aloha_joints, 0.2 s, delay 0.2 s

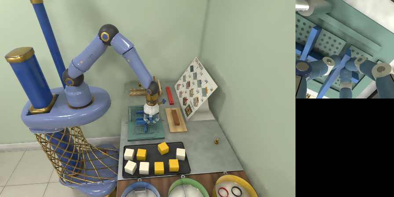R joints 8 40 -12 107 19 38 58, 483 -122 72, -2 7 -100, -2 -100 -7, 4, tips 0 -15 146, 6 5 145, -5 5 146. Torso joints 575. Base. Camera 420 -879 817, 5 80 -60, 100 -8 -2
[0.145, 0.700, -0.215, 1.867, 0.325, 0.657, 1.008, 0.03, 0.000, -0.015, 0.146, 0.006, 0.005, 0.145, -0.005, 0.005, 0.146, 0.575, 0.000, 0.000, 0.000]

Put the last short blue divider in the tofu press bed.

[0.150, 0.713, -0.208, 1.874, 0.331, 0.636, 1.001, 0.00, 0.000, -0.001, 0.139, -0.006, -0.003, 0.136, 0.008, -0.005, 0.136, 0.575, 0.000, 0.000, 0.000]
